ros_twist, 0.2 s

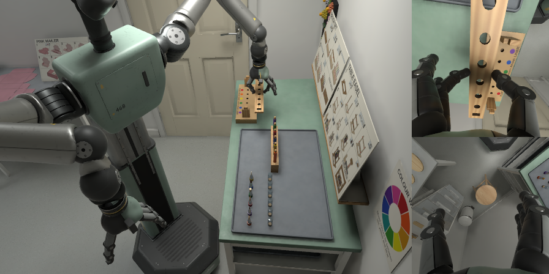R 488 -273 424, 0 0 -100, 0 100 0, 126, tips 0 -75 145, 23 74 147, 0 74 147, -23 74 147. L 142 649 167, 1 1 -100, -77 -64 -1, 37, tips 0 29 145, 23 -78 145, 0 -25 146, -23 -78 145. Base. Camera 932 -333 1114, -57 43 -70, 69 71 -12

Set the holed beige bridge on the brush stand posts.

right_twist: {linear: {x: 0.000, y: 0.000, z: 0.000}, angular: {x: 0.00, y: 0.00, z: 0.00}}
right_gripper: {position: 0.126}
right_thumb: {thumb_x: 0.000, thumb_y: 0.000, thumb_z: 0.000}
right_index: {index_x: 0.000, index_y: 0.000, index_z: 0.000}
right_middle: {middle_x: 0.000, middle_y: 0.000, middle_z: 0.000}
right_ring: {ring_x: 0.000, ring_y: 0.000, ring_z: 0.000}
left_twist: {linear: {x: -0.221, y: 0.072, z: -0.043}, angular: {x: 0.01, y: 0.02, z: 0.00}}
left_gripper: {position: 0.022}
left_thumb: {thumb_x: 0.000, thumb_y: 0.000, thumb_z: 0.000}
left_index: {index_x: 0.000, index_y: 0.000, index_z: 0.000}
left_middle: {middle_x: 0.000, middle_y: 0.000, middle_z: 0.000}
left_ring: {ring_x: 0.000, ring_y: 0.000, ring_z: 0.000}
cmd_vel: {linear: {x: 0.000, y: 0.000}, angular: {z: 0.00}}
